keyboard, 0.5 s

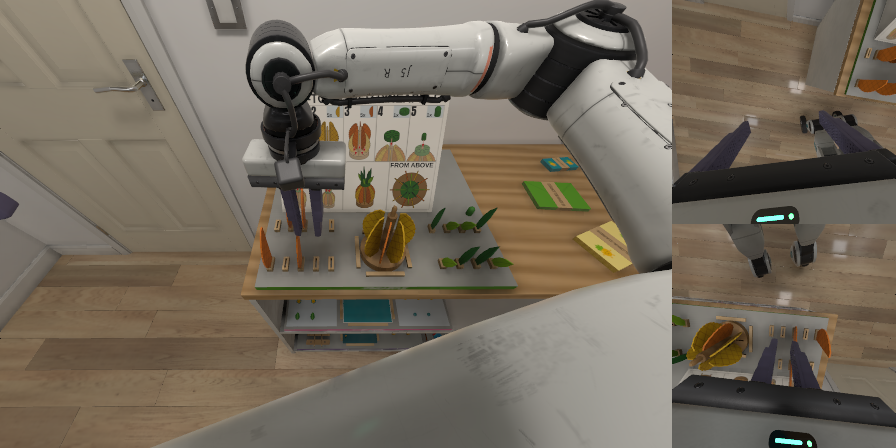R -51 347 261, 1 100 0, -100 1 5, 25. L -452 201 162, 0 100 0, 95 0 31, 128. Base. Head -18 52. Camera 531, 0 79 61, 100 0 0

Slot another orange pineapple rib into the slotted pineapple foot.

R> a28 f46 s2 q3
